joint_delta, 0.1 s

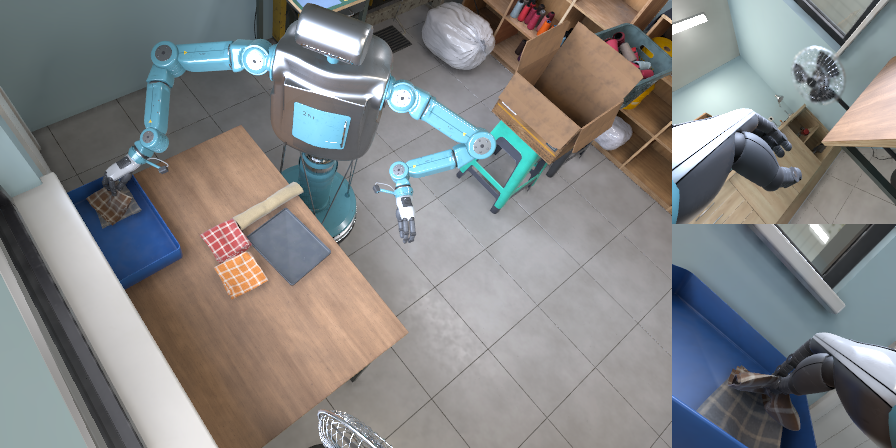R joints 34 78 -46 96 9 -51 92, 534 -593 93, 31 -26 -91, 70 -59 41, 0, tips 16 41 126, 23 53 126, 3 49 126. L joints 46 80 -88 139 -35 -88 114, 426 379 114, 59 26 -77, -70 -31 -64, 28, tips 15 -25 125, 21 -68 125, 4 -68 125. Torso joints 256. Base. Camera 1244 135 1505, -50 0 -87, -23 97 13

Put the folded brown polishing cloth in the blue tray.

R509500498496550501464500t502529489i496481492m502491495 L500500500500500500500501t500501500i500500500m500500500 B500500500
